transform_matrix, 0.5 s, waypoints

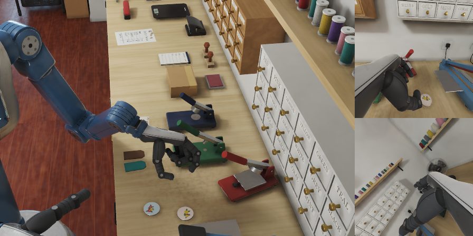R 796 -104 453, 34 94 -7, 94 -34 5, 136, tips 21 -15 175, 30 148 177, 6 149 178, -18 150 173, -40 147 146. L 688 341 130, 58 -24 -78, -54 -83 -14, 31, tips 22 -30 161, 22 -103 162, 9 -62 105, -14 -57 93, -30 -56 84. Camera 1249 -449 1186, -45 62 -64, 80 60 1
right matrix: -0.026 0.940 0.341 0.796 0.087 -0.337 0.937 -0.104 0.996 0.054 -0.073 0.453; gripper: 0.136; thumb: 0.021 -0.015 0.175; index: 0.030 0.148 0.177; middle: 0.006 0.149 0.178; ring: -0.018 0.150 0.173; little: -0.040 0.147 0.146
left matrix: 0.611 -0.541 0.577 0.688 -0.503 -0.829 -0.245 0.341 0.611 -0.141 -0.779 0.130; gripper: 0.031; thumb: 0.022 -0.030 0.161; index: 0.022 -0.103 0.162; middle: 0.009 -0.062 0.105; ring: -0.014 -0.057 0.093; little: -0.030 -0.056 0.084

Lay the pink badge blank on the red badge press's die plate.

right matrix: -0.028 0.940 0.341 0.797 0.087 -0.337 0.937 -0.104 0.996 0.056 -0.072 0.453
left matrix: 0.608 -0.737 0.294 0.708 -0.664 -0.676 -0.321 0.300 0.435 0.000 -0.900 0.046; gripper: 0.033; thumb: 0.022 -0.029 0.160; index: 0.022 -0.104 0.162; ring: -0.014 -0.057 0.094
